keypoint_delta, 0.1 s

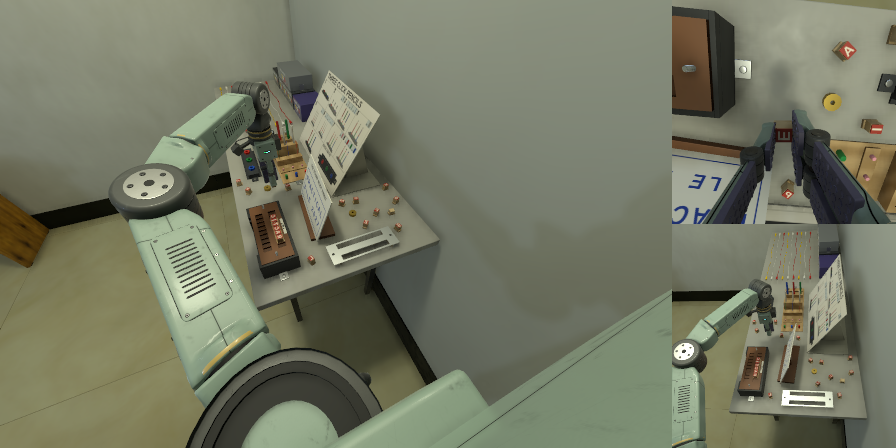R -206 477 616, 0 100 1, -46 0 89, 15. Base. Camera 1345, 0 75 66, 100 0 0

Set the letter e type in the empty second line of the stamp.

R501479461488500513512500491
